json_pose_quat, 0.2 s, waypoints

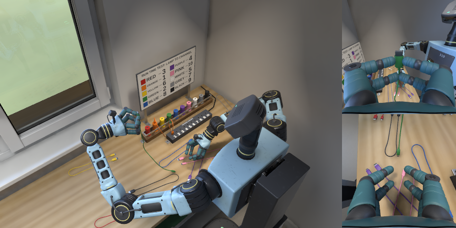R 369 -29 76, 12 69 -71, 98 -18 -1, 20, tips 18 -18 131, 19 18 131, -19 19 131, -19 -19 131. L 434 205 467, -18 -98 0, -98 18 0, 10, tips 19 13 108, 19 -13 108, -19 -7 109, -19 7 109. Base. Camera -286 624 1294, 56 -44 -70, -64 -77 -2
{"right": {"position": [0.369, -0.029, 0.076], "rotation": [0.245, -0.711, -0.592, -0.290], "gripper": 0.020, "thumb": [0.018, -0.018, 0.131], "index": [0.019, 0.018, 0.131], "middle": [-0.019, 0.019, 0.131], "ring": [-0.019, -0.019, 0.131]}, "left": {"position": [0.434, 0.205, 0.467], "rotation": [0.545, 0.452, -0.543, 0.453], "gripper": 0.010, "thumb": [0.019, 0.013, 0.108], "index": [0.019, -0.013, 0.108], "middle": [-0.019, -0.007, 0.109], "ring": [-0.019, 0.007, 0.109]}, "base": [0.000, 0.000, 0.000]}

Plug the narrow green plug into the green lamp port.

{"right": {"position": [0.369, -0.033, 0.075], "rotation": [0.244, -0.711, -0.590, -0.295], "gripper": 0.021, "thumb": [0.018, -0.019, 0.131], "middle": [-0.019, 0.020, 0.131], "ring": [-0.019, -0.018, 0.131]}, "left": {"position": [0.435, 0.206, 0.466], "rotation": [0.544, 0.452, -0.543, 0.452], "gripper": 0.000, "thumb": [0.019, 0.012, 0.108], "index": [0.019, -0.010, 0.106], "middle": [-0.019, -0.002, 0.106], "ring": [-0.019, 0.002, 0.106]}}
